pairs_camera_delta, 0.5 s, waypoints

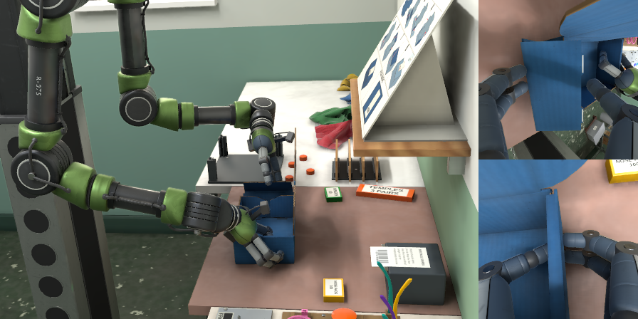R 93 220 1418, 74 63 23, -8 42 -90, 6, tips 0 -11 129, 12 12 130, -12 12 130. L 85 63 1612, 18 93 -31, -27 -26 -93, 76, tips 0 46 146, 12 -47 147, -12 -46 146. Base. Camera 776, -7 -92 -39

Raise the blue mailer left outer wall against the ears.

R: position x=+1 y=+4 z=+3 rotation rx=+0.1 ry=+0.3 rz=-1.8 grip=-6 thumb thumb_x=+0 thumb_y=+2 thumb_z=-1 index index_x=+0 index_y=-3 index_z=-2 middle middle_x=+0 middle_y=-5 middle_z=-2 | L: position x=-10 y=+11 z=-40 rotation rx=+0.0 ry=+4.0 rz=-10.7 grip=-4 thumb thumb_x=+0 thumb_y=+0 thumb_z=+0 index index_x=+0 index_y=+5 index_z=+0 middle middle_x=+0 middle_y=+1 middle_z=+0 | base forward=+0 left=+0 turn_left=+0.0
